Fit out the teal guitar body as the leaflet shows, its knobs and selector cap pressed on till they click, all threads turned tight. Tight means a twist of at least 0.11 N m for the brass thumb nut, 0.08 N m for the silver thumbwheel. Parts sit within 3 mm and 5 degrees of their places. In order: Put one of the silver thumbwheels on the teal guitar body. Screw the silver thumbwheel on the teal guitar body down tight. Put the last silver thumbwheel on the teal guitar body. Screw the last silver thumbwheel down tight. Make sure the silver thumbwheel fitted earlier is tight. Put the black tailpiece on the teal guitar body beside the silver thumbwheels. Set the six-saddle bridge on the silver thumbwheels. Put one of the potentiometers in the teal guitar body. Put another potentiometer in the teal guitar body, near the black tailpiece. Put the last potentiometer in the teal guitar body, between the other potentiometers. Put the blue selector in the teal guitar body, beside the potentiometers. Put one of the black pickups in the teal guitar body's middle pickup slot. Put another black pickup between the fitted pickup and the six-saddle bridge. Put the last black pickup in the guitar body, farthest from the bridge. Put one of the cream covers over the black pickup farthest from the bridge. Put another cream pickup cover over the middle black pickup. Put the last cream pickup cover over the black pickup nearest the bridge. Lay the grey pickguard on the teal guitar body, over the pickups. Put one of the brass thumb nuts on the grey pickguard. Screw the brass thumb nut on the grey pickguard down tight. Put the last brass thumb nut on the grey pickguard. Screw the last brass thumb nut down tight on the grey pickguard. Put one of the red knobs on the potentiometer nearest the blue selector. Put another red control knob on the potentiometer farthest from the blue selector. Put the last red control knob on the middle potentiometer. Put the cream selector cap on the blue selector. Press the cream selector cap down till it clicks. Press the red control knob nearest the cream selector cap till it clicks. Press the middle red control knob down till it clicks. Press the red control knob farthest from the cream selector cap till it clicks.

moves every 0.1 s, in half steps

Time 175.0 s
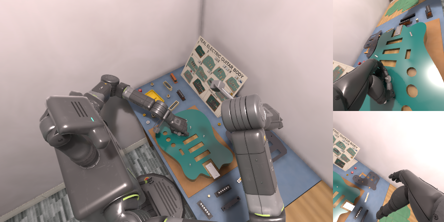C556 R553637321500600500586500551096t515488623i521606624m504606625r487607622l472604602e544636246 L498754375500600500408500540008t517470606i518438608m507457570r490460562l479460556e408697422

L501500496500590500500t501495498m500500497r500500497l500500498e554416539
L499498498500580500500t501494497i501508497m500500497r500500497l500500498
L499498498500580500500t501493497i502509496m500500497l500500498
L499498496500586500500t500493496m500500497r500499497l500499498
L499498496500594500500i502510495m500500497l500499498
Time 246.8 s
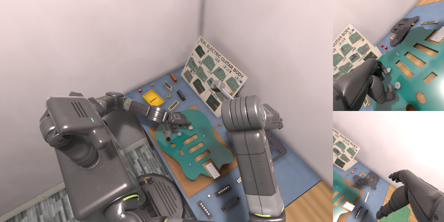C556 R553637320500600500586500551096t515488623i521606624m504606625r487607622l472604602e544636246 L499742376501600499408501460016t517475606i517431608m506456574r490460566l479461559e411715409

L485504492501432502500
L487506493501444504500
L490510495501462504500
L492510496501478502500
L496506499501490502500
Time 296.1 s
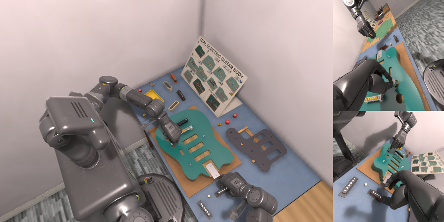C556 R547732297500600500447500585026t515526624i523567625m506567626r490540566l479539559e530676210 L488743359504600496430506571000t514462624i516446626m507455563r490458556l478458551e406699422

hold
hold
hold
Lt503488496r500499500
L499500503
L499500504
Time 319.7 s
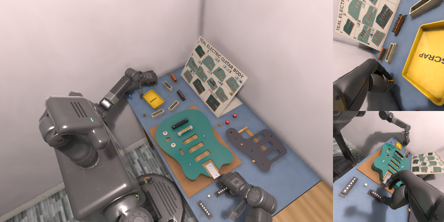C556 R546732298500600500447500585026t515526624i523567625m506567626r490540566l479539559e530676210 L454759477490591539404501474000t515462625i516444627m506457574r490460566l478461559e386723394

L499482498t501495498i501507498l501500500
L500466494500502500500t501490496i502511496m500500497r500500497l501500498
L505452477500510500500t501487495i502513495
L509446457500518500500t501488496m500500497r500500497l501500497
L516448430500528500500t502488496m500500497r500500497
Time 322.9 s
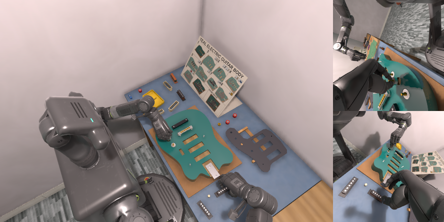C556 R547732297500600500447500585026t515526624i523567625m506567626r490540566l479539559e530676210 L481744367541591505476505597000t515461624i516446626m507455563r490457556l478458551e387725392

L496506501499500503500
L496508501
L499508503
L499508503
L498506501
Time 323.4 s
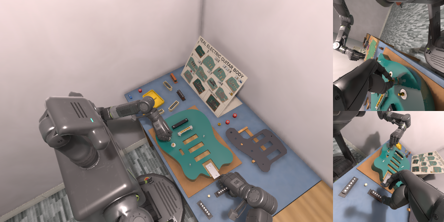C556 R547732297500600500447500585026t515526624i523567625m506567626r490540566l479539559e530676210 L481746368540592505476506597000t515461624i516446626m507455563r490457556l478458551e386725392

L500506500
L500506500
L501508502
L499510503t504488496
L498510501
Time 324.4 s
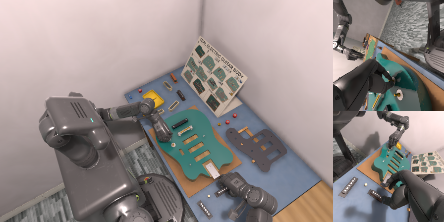C556 R547732297500600500447500585026t515526624i523567625m506567626r490540566l479539559e530676210 L481749368540592505476506597000t516461624i516446626m507455563r490457556l478458551e385725391

hold
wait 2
L499500503
hold
hold
Lt501490497i501509497
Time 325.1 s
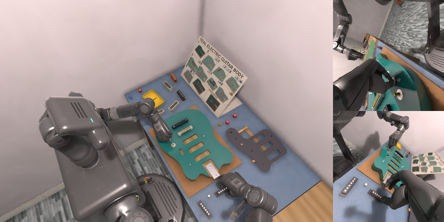C556 R547732297500600500447500585026t515526624i523567625m506567626r490540566l479539559e530676210 L481750368540592505476506597000t516461624i516446626m507455563r490457556l478458551e385725391

L498498501t500497499i500503499
Lt500501500i500499500
Lt500502500i500499500
Li500498500
Lt501502500i500498500
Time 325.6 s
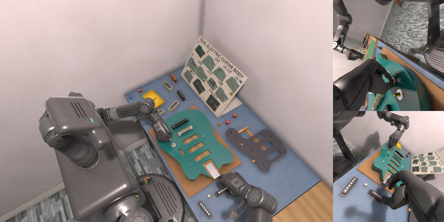C556 R547732297500600500447500585026t515526624i523567625m506567626r490540566l479539559e530676210 L481749368540592505476506597000t515464624i516444626m507455563r490457556l478458551e385725391

Lt500505500i499494499m500500502r500501501l500501501
Lt500505500r500503503l500500503
Lt499505500i499496500m500501507r500502506l500501503
Lm500501504r500501504l501502506
Lt500501500m500501507r500500503
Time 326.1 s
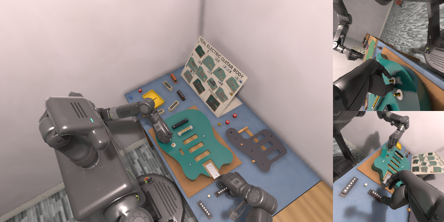C556 R547732297500600500447500585026t515526624i523567625m506567626r490540566l479539559e530676210 L481749368540592505476506597007t515469624i515438626m507456568r490460561l478460555e385725391

L499498503m500500505r500500502l500500503
Lt500499500m500500505l500500502
Lr500500502
L500496500r500500502
L500494500l501500501
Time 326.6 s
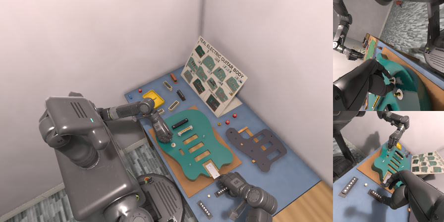C556 R547732297500600500447500585026t515526624i523567625m506567626r490540566l479539559e530676210 L481749368540592505476506597006t515468624i515438626m507456574r490460564l478461559e385725391

L498490501r500500502
L497484505498496501500
L493478511498492501500
L484476522499478503500e477494495
L472476536497464505500e456492487
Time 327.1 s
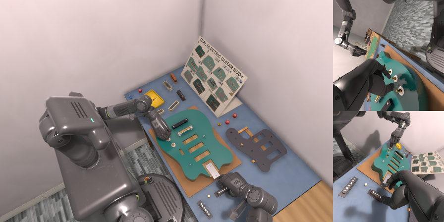C556 R547732297500600500447500585026t515526624i523567625m506567626r490540566l479539559e530676210 L478744371538592508465506593006t515468624i515438626m507456574r491460566l479461559e383724391

L459478551494448506500e437488474
L451482564492436507500e425486461
L447490571491428505500e426488446
L444494574491426505500e435492433
L443496577491424505500e447498425
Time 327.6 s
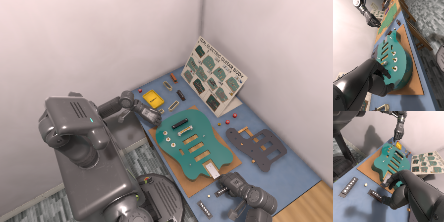C556 R546732297500600500447500585026t515526624i523567625m506567626r490540566l479539559e530676210 L464741389524595519417510555006t515468624i515438626m507456574r491460566l479461559e365721380

L445498576490424503500e464502421
L445502578490424501500e479510421
L445502578490424501500e494514422
L443504579489424499500e509518428
L443506579491426497500e520522437
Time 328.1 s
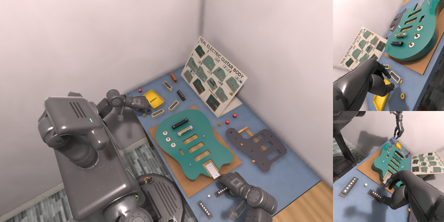C556 R546732297500600500447500585026t515526624i523567625m506567626r490540566l479539559e530676210 L450741408511597521401512495006t515468624i515438626m507456574r491460566l479461559e360723360

L444508581492424494500e532526444
L444506581492424494500e539526456
L443508579492424494500e527516479
L445510578494426494500e510506499
L444510581495424491500e516510505
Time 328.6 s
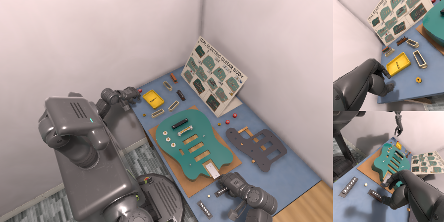C556 R546732297500600500447500585026t515526624i523567625m506567626r490540566l479539559e530676210 L432743431502598517434515427006t515468624i515438626m507456574r491460566l479461559e366727351

L444510581497424490500e528516510
L448512575499428490500e530516516
L453512570499434490500e534516521
L460512559499444492500e534516521
L467514548501454496500e520508523
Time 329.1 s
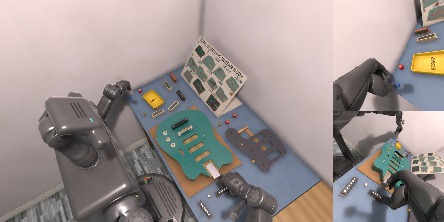C556 R546732297500600500447500585026t515526624i523567625m506567626r490540566l479539559e530676210 L419746449501599517488517402006t515468624i515438626m507456574r491460566l479461559e373731356

L479514534501468497500e511504515
L490512520501482497500
L496508508
L501504502501498502500
hold
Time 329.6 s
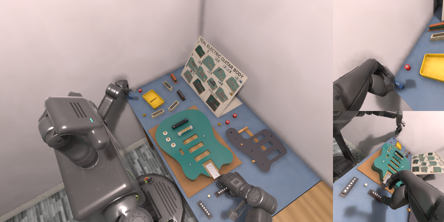C556 R546732297500600500447500585026t515526624i523567625m506567626r490540566l479539559e530676210 L416749452500598518500518402006t515468624i515438626m507456574r491460566l479461559e376732357

L501500502500500500500
hold
hold
L501510502
L501522504500498500500
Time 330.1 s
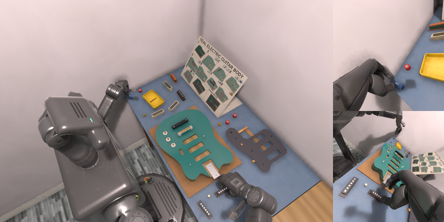C556 R546732297500600500447500585026t515526624i523567625m506567626r490540566l479539559e530676210 L416750453500598517500517402006t515468624i515438626m507456574r491460566l479461559e376732357

L503530503500496500500
L504530505500496500500e496498499
L502528506e483494505
L499524504500498500500e485494505
L499518503e494496502
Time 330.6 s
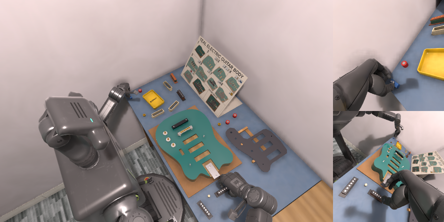C556 R546732297500600500447500585026t515526624i523567625m506567626r490540566l479539559e530677210 L416758454500598518503518402006t515468624i515438626m507456574r491460566l479461559e375731357

L501510502e498498501
hold
L503500501
hold
L501500502
Lt500497500i501504500
Lt500495500i501506500
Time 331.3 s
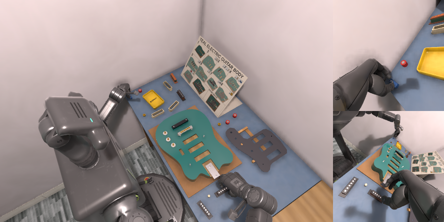C556 R546732297500600500447500585026t515526624i523567625m506567626r490540566l479539559e530676210 L416759454500598518503518402006t515468624i515438626m507456574r491460566l479461559e374731357

Li501506500
Lt500495500i501506500
Lt500496500i501506500
Lt500496500i500505499
Lt500499500
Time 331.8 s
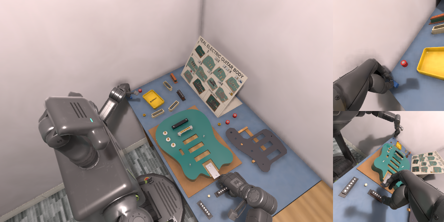C556 R546732297500600500447500585026t515526624i523567625m506567626r490540566l479539559e530676210 L416759454500598518503518402000t515463625i517446626m507456574r491460566l479461559e374731357

Lt501494498i501507498m500500499r500500499l500500499
L500498500t501490497i501506498m500500497r500500497l500500497
L502484499t501490496i501504498
L505466496500504500500i501505498m500500497r500500497
L515454483501516502500t501493497i501507497m500500497r499500497l501500498
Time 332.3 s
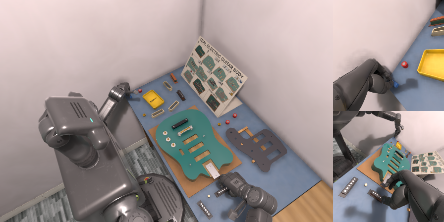C556 R546732297500600500447500585026t515526624i523567625m506567626r490540566l479539559e530676210 L417755453500598518502518402000t515461624i517446626m507456571r491460563l479461557e374731358

L525450467499530503500
L541454449498544501500m500500497r500500497l500499498
L551460437500558500500m500500497l500500498
L559468427501566502500
L563472421501570502500t501493498m500499498r500499498l500499498e428444517
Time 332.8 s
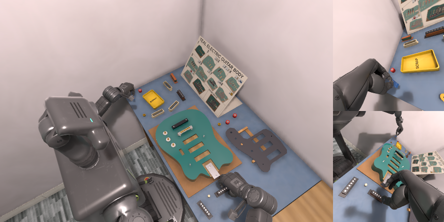C556 R546732297500600500447500585026t515526624i523567625m506567626r490540566l479539559e530676210 L426745441505598517466518408000t515462624i516447625m507456567r490460559l479460554e360723358

L565478421500572500500
L565482421500572500500
L565484421500572500500m500500499r499498499
L565486421500572500500
L566488422500572500500
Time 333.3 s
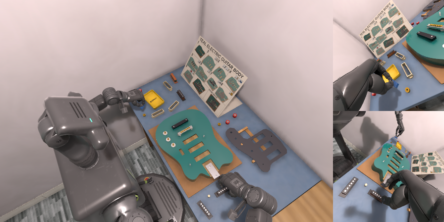C556 R546732297500600500447500585026t515526624i523567625m506567626r490540566l479539559e530676210 L444739419513598512416517448000t515462624i516447625m507455565r490458557l478459552e347708371

L568490424499572498500
L568490424499572498500
L568490422500572500500
L569492421500574500500e561462619
L568494424499572498500e580474607
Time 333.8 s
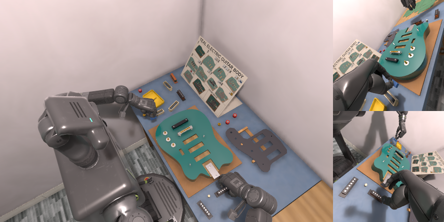C556 R546732297500600500447500585026t515526624i523567625m506567626r490540566l479539559e530676210 L463737395517598501403517518000t515462624i516447625m507455564r490458557l478459552e354696399

L564494429501568497500e589506577
L560496433501564497500e599554534
L563496428499564498500e615580512
L566496422499568498500e635574508
L568498422499572498500e646560504
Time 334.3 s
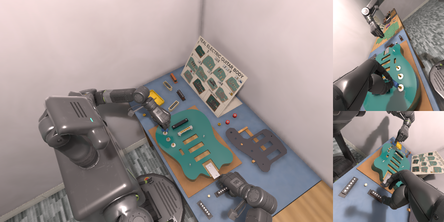C556 R546732298500600499447501585026t515526624i523567625m506567626r490540566l479539559e530676210 L479736375516598491432517571000t515462624i516447625m507455564r490458557l478459552e383708410

L569500421499574498500
L566502424499568498500
L559506429501564497500
L550510438501554497500
L541514449499544498500
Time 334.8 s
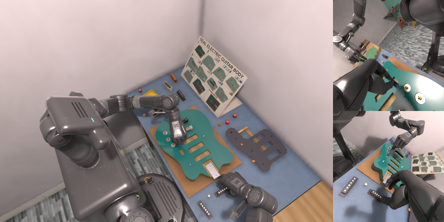C556 R547732297500600499447500585026t515526624i523567625m506567626r490540566l479539559e530676210 L496738354509598484486517598000t515462624i516447625m507455564r490458557l478459552e421716406

L524518469499528498500
L510522486500514500500
L503516495500506500500
hold
L498500501
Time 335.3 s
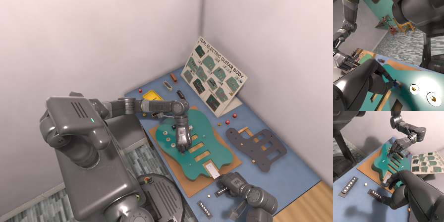C556 R547732297500600500447500585026t515526624i523567625m506567626r490540566l479539559e530676210 L500742350507598482501518598000t515462624i516447625m507455564r490458557l478459552e429717402

hold
hold
L496502501498500501500
L494508502497500503500
L494510502497500503500
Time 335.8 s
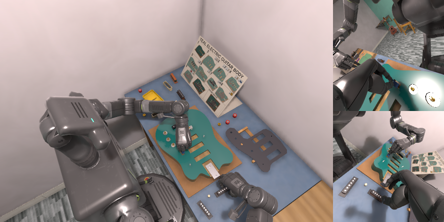C556 R547732297500600500447500585026t515526624i523567625m506567626r490540566l479539559e530676210 L499744350506598481501519598000t515462624i516447625m507455564r490458557l478459552e428717402

L496508501
L498506501
L498504501
L496504501
L497504503
